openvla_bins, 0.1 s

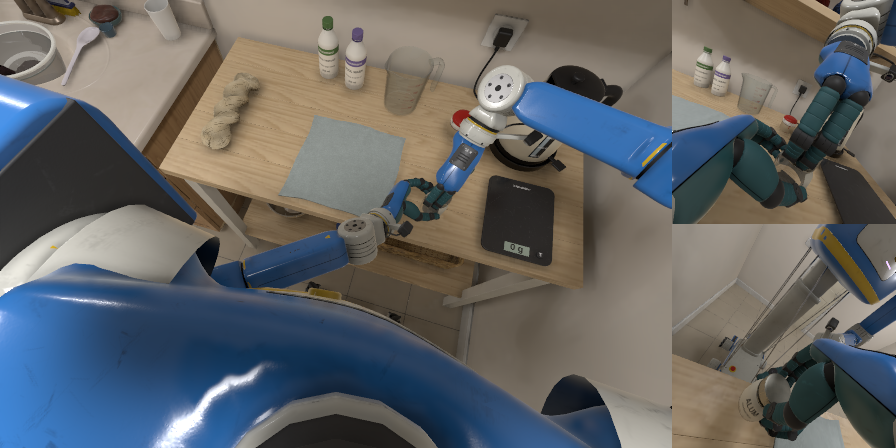R 224 -63 632, -3 36 93, -61 73 -30, 36, tips 15 19 124, 20 72 125, 4 68 125. L 220 -51 671, 91 10 40, 6 93 -36, 46, tips 14 -12 124, 21 -74 125, 4 -73 125. Base. Camera 709, 0 -36 -93

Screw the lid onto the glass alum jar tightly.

128 128 128 128 128 128 56 126 111 134 128 139 132 128 134 130 128 128 128 128 128 128 84 128 128 128 128 128 128 128 128 128 128 128 128
